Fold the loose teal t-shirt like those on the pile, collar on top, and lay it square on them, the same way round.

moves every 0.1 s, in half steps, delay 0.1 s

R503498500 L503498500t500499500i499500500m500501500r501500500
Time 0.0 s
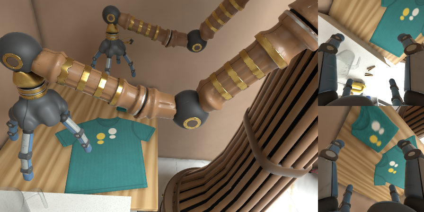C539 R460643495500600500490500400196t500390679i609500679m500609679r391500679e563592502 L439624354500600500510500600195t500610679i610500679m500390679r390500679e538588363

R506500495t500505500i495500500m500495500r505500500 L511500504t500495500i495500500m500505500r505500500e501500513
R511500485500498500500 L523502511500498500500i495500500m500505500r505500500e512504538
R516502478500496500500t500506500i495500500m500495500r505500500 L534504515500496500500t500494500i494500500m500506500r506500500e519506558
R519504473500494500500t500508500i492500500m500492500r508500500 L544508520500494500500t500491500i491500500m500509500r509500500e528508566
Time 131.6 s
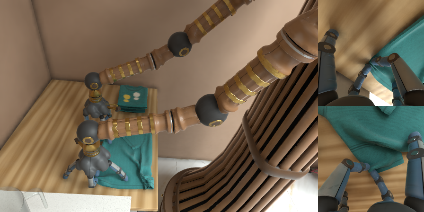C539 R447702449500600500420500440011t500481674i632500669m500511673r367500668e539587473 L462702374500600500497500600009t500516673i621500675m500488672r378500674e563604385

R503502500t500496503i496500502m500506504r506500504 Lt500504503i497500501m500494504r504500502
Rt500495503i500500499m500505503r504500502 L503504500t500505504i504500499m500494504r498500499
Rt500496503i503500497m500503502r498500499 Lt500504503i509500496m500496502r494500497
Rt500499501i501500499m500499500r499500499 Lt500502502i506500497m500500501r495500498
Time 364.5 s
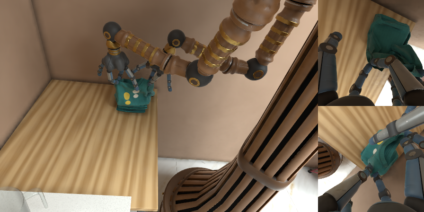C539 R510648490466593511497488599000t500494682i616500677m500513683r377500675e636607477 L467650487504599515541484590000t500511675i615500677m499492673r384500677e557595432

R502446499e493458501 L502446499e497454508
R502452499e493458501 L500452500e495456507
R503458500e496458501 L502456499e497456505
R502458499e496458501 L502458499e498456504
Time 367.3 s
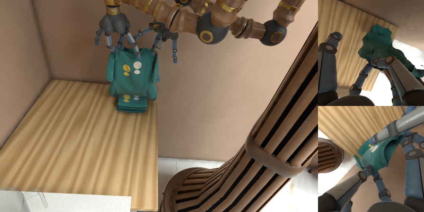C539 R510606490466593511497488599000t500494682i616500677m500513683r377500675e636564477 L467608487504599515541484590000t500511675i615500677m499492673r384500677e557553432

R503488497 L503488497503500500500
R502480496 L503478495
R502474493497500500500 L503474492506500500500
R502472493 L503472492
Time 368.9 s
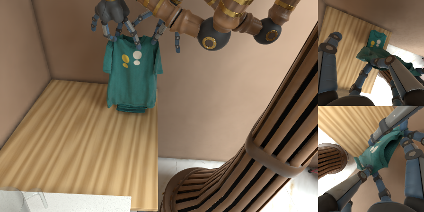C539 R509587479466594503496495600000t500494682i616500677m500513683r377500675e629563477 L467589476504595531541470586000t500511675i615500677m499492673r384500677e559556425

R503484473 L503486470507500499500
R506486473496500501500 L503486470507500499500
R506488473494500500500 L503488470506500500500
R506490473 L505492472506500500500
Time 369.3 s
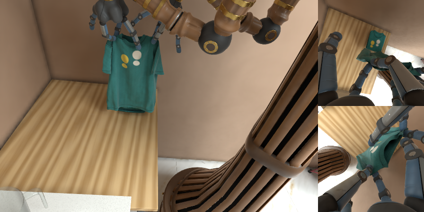C539 R510584473466594500497499600000t500494682i616500677m500513683r377500675e628563476 L467586470503593536541466585000t500511675i615500677m499492673r384500677e559558421

R504492475497500500500 L506492473
R503494476497500500500 L504494475504500499500
R504496478497500500500 L504496478
R505498482497500500500 L504498480503500500500
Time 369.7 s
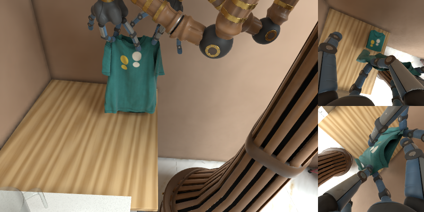C539 R510583467466594498497501600000t500494682i616500677m500513683r377500675e627563476 L467585465504592539541463584000t500511675i615500677m499492673r384500677e559559417

R504498489 L504498489
hold
hold
hold
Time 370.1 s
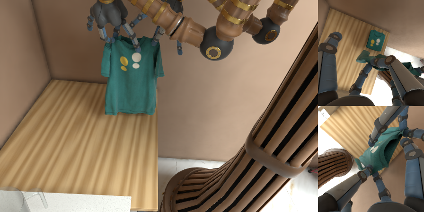C539 R510583466466594498497501600000t500494682i616500677m500513683r377500675e627563476 L467585463503592539541463583000t500511675i615500677m499492673r384500677e559560416

R504498502
hold
R507498502
hold
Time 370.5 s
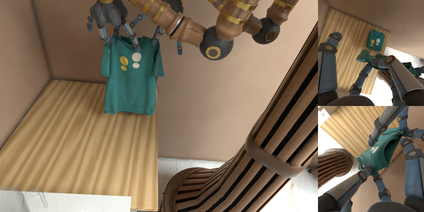C539 R510583466466594497497502600000t500494682i616500677m500513683r377500675e627563476 L467585463504592539541463583000t500511675i615500677m499492673r384500677e559560416

R504498502
hold
hold
hold
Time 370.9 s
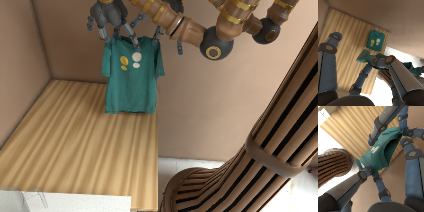C539 R510583466466594497497502600000t500494682i616500677m500513683r377500675e627563476 L467585463504592539541463583000t500511675i615500677m499492673r384500677e559560416

hold
hold
hold
hold
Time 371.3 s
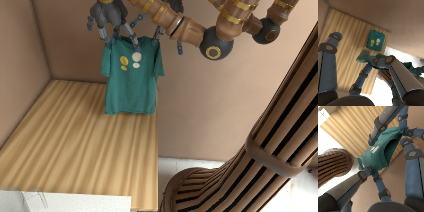C539 R510583466466594498497502600000t500494682i616500677m500513683r377500675e627563476 L467585463504592539541463583000t500511675i615500677m499492673r384500677e559560416

R498504515 L499502517
R492510531 L494508532
R492512536498500501500 L492512536
R491512532 L494514529
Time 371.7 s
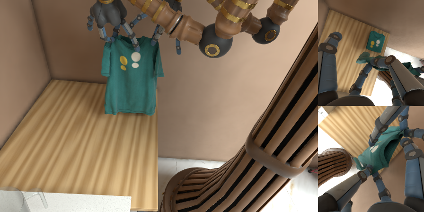C539 R508585471466594497497502600000t500494682i616500677m500513683r377500675e627563477 L465587468504592539541463583000t500511675i615500677m499492673r384500677e558558420

R493514522 L496514522
R498516513 L498516513
R501516504 L501516504
R502518499498498501500 L502518499
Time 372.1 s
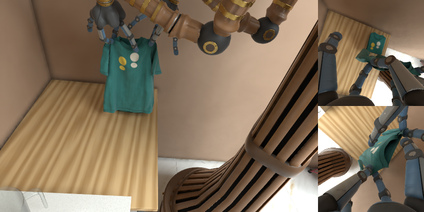C539 R507589475466594497497502600000t500494682i616500677m500513683r377500675e627563477 L464591472504592539541463583000t500511675i615500677m499492673r384500677e558558421

R502520490 L502520490498500501500e504500499
R502522485498500501500 L502522485
R501524477 L501524480498500501500
R503528473497500500500 L500526473497500500500
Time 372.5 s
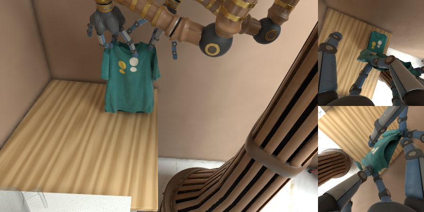C539 R506594472466594495496503600000t500494682i616500677m500513683r377500675e629563477 L464596469503592538541464584000t500511675i615500677m499492673r384500677e559559418

R502528472 L502526469497500500500
R502526472498500501500 L502526469
R502524472497500500500 L502524472498500501500
R502524472496500501500 L505524472497500500500
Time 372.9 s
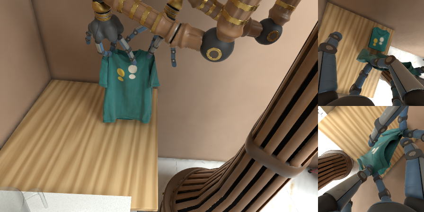C539 R506600465466594494496505600000t500494682i616500677m500513683r377500675e630563476 L463602463503593536541465584000t500511675i615500677m499492673r384500677e560561412

R503524473 L504524475497500500500
R504526475496500501500 L503526473
R504524475 L503526473497500500500
R504526475497500500500 L505524472
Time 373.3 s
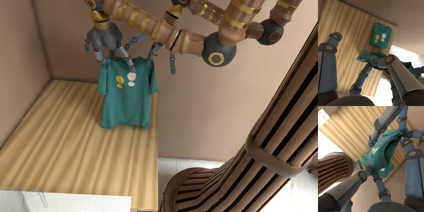C539 R506606460466594491496508600000t500494682i616500677m500513683r377500675e632564475 L463608457504594535541467585000t500511675i615500677m499492673r384500677e560562407

R506526473496500501500 L505524472497500500500
R506524473494500500500 L505524472
R506524473 L506524473498500501500
R505524472496500501500 L506524473496500501500
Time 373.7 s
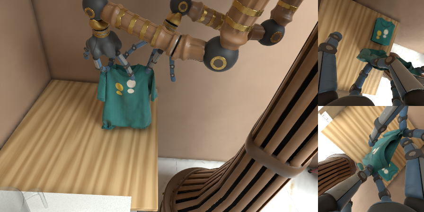C539 R506612454466594489496511599000t500494682i616500677m500513683r377500675e632564475 L463614451504594533541468586000t500511675i615500677m499492673r384500677e561563401

R505526472496500501500 L506524473
R506526473496500501500 L506524473
R504524475496500501500 L506524473497500500500
R506524473 L505524472
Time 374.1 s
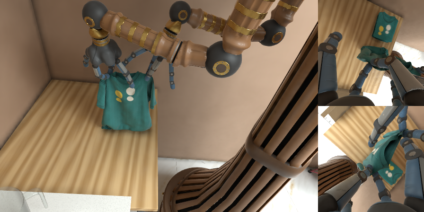C539 R507618447466593486497514599000t500494682i616500677m500513683r377500675e633564474 L464620445504595531541470586000t500511675i615500677m499492673r384500677e561564395

R504524475496500501500 L505524472
R504524475 L505524472497500500500
R504524475496500501500 L506524473
R506524473494498500500 L504524475498500501500
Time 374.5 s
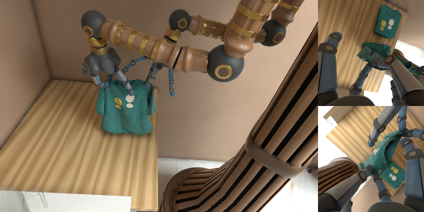C539 R507624442466593484497516599000t500494682i616500677m500513683r377500675e633564474 L464626439504595529541472587000t500511675i615500677m499492673r384500677e562564390

R506524473 L506524473496500501500
R504522475496500501500 L506522476
R506522476496500501500 L504522475
R506524476496500501500 L504522475497500500500
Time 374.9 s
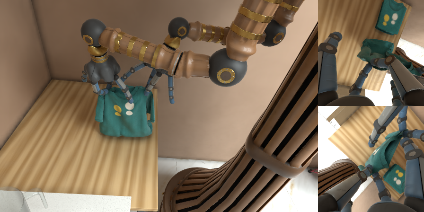C539 R507629436466592481496519598000t500494682i616500677m500513683r377500675e633564473 L464631433504596528541473587000t500511675i615500677m499492673r384500677e562565384

R504524475496500501500 L504522475
R503524476496500501500 L504522475
R504522478494500500500 L506522473497498500500
R506522476 L506522473496500501500
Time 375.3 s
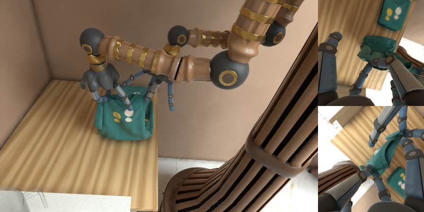C539 R507635430466592478496522597000t500494682i616500677m500513683r377500675e632564473 L464637427504597526540475588000t500511675i615500677m499492673r384500677e562565381

R504522475496500501500 L504522475
R504522475496500501500 L504522475497500500500e498500486
R503522476496500501500 L504522475e498500489
R504520478496500501500 L506520479498500501500e500500494
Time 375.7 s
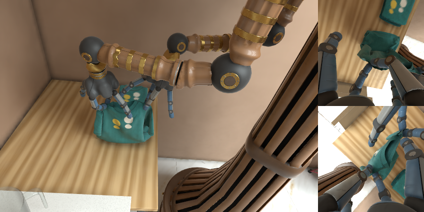C539 R507641424466591475496525597000t500494682i616500677m500513683r377500675e630564472 L465642422504597524541477588000t500511675i615500677m499492673r384500677e562565377

R504510489 L505510485e502500499
R503502497 L505502496498500501500e498500504
hold
R504498502
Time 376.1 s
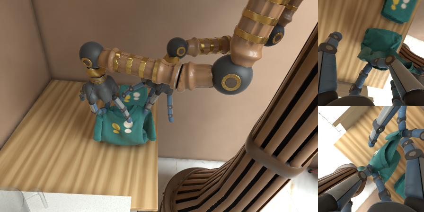C539 R507642423466590474496526596000t500494682i616500677m500513683r377500675e630563472 L465644420504597523541478588000t500511675i615500677m499492673r384500677e562564376

hold
hold
hold
hold
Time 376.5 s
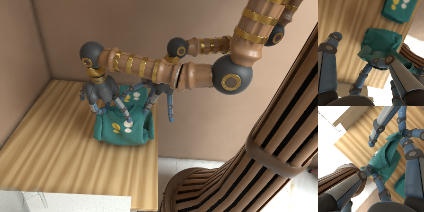C539 R507642423466590474496526596000t500494682i616500677m500513683r377500675e630563472 L465644420504597523541478588000t500511675i615500677m499492673r384500677e562564376

hold
hold
hold
hold
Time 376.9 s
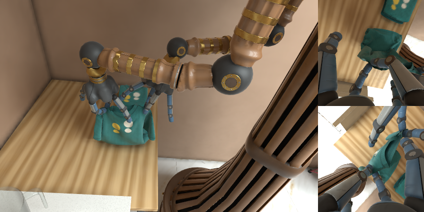C539 R507642423466590474496526596000t500494682i616500677m500513683r377500675e630563472 L465644420504597523541478588000t500511675i615500677m499492673r384500677e562564376

hold
hold
hold
hold
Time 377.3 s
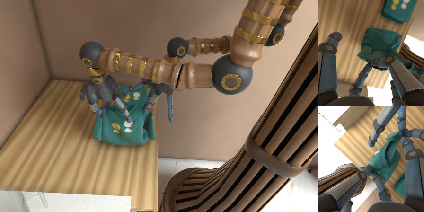C539 R507642423466590474496526596000t500493682i616500677m500513683r377500675e630563472 L465644420504597523541478588000t500511675i615500677m499492673r384500677e562564376

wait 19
R503498503 L504496502 B500500501
R504498505 L504496507 B500500503
R504498507500502500500 L505498512500502500500 B500500504
R504498510500504500500 L505498514 B500500506
R503498513 L505498517500504500500 B500500507
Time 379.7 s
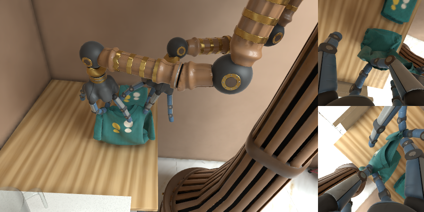C539 R507642423466590474497526596000t500493682i616500677m500513683r377500675e630564472 L465644420504597523541478589000t500511675i615500677m499492673r384500677e563565377

R505500514500504500500 L504498520500504500500 B500500509
R505500517500504500500 L504498523500504500500 B500500510
R504498520500504500500 L504498526500504500500 B500500512
R504498520500504500500 L505496530498506501500 B500500513
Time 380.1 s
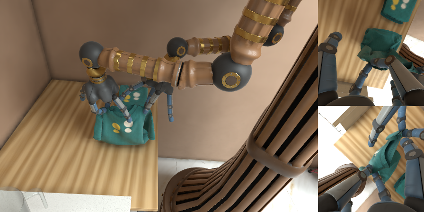C539 R507642423466590474496526596000t500493682i616500677m500512683r377500675e630564473 L465644420504597523541477588000t500511675i615500677m499492673r384500677e563565381

R506500522500506500500 L505496533498506501500 B500500514
R505498524500508500500 L505498536500506500500 B500500515
R505498530501508502500 L505498539500506500500 B500500516
R504498531501506502500 L504498541500506500500 B500500518
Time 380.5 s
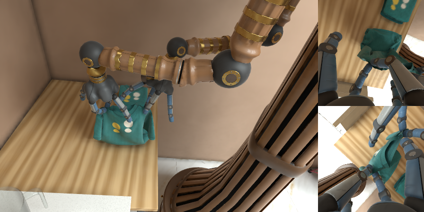C539 R507642423466590474497526596000t500493682i616500677m500512683r377500675e630564474 L465644420504597523541477588000t500511675i615500677m499492673r384500677e564564385

R505500530500506500500 L506498543500508500500 B500500519
R506498532500508500500 L506496546498508501500 B500500520
R506498534500510500500 L504498547498508501500 B500500520
R505498536500510500500 L505498549500508500500e493492546 B500500521
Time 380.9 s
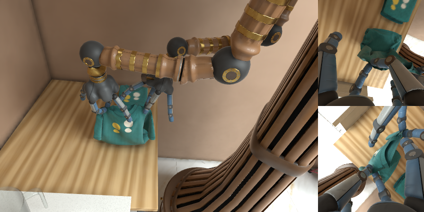C539 R508642423466590474497526596000t500493682i616500677m500512683r377500675e630565475 L465644421504597522541478588000t500511675i615500677m499492673r384500677e565564389

R506500537500508500500 L505498551500510500500 B500500522
R506500537500508500500 L505496554500510500500 B500500523
R507498539500510500500 L505498554500508500500 B500500523
R506498540501510502500 L506498553500510500500 B500500524
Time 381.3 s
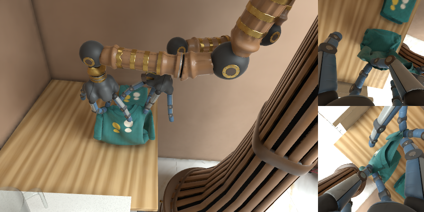C539 R508642423466590474497527596000t500493682i616500677m500512683r377500675e629565477 L465644421504597523541478588000t500511675i615500677m499492673r384500677e565562393

R506498540501510502500 L505496554501510502500 B500500524
R506498540500510500500 L505498554500510503500 B500500524
R506498540500510500500 L505498557498510501500 B500500525
R506500540502510499500 L505496557500510500500 B500500525
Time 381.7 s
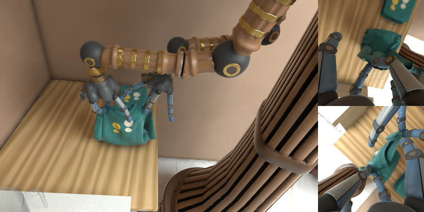C539 R508642424466590474497527596000t500493682i616500677m500512683r377500675e629565478 L465644421504597522542478588000t500511675i615500677m499492673r384500677e565561394

R506500540502510499500 L506498556500510500500 B500500524
R506498540500510500500 L503498555500510500500 B500500524
R506498540501510502500 L503496555501508502500 B500500524
R506498540501510502500 L505498554501508502500 B500500524
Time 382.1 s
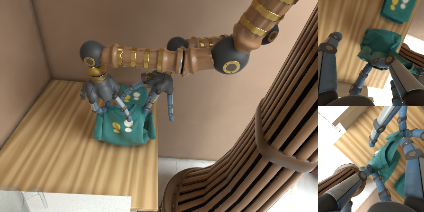C539 R508642424466591475497526597000t500493682i616500677m500512683r377500675e628565480 L465644421504597523541478588000t500511675i615500677m499492673r384500677e565559395

R505500539500510500500 L506498553500510500500e488488535 B500500524
R505500536500510500500 L505498551500510500500 B500500523
R505500536500508500500 L505498551500508500500 B500500522
R506498537500508500500 L505498549500508500500 B500500521
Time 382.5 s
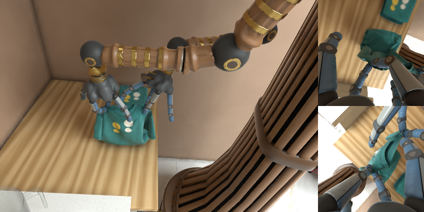C539 R508642424466591474497526596000t500493682i616500677m500512683r377500675e627565481 L465644421504597523541478588000t500511675i615500677m499492673r384500677e565557396

R505498536500508500500 L504498547500508500500 B500500521
R505500533501508502500 L503496546500508500500 B500500520
R505500530501508502500 L504498541500508500500 B500500519
R505498527500508500500 L505498539501508502500 B500500518
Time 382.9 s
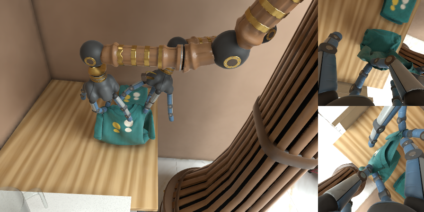C539 R508642424466591475497526597000t500493682i616500677m500512683r377500675e627565483 L465644421504597522541478588000t500511675i615500677m499492673r384500677e564555396

R504498526500508500500 L503498537501506502500 B500500517
R503500524500506500500 L503498534500506500500 B500500515
R504500523500506500500e504500510 L504498531500506500500 B500500514
R504498520500506500500 L504498529500506500500 B500500513
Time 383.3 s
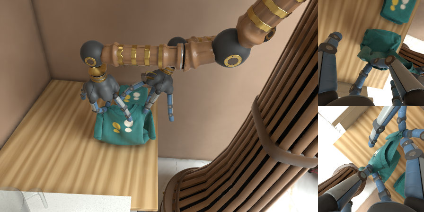C539 R508642424466591474497526596000t500493682i616500677m500512682r377500675e626564484 L465644421504597523541478588000t500511675i615500677m499492673r384500677e564554396

R503498519 L502498527500504500500 B500500512
R502498517501504502500 L501496523500504500500 B500500511
R503498513500504500500 L503498519500504500500 B500500509
R504498510500504500500 L505498514 B500500507
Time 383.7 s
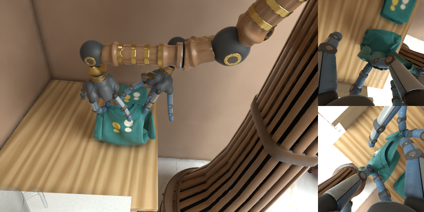C539 R508642424466590474497526596000t500493682i616500677m500512682r377500675e626564485 L465644421504597523541478588000t500511675i615500677m499492673r384500677e564553396

R502500509 L503498513501502502500 B500500506
R502500506 L502498509 B500500505
R504498505 L502498506500502500500
B500500501
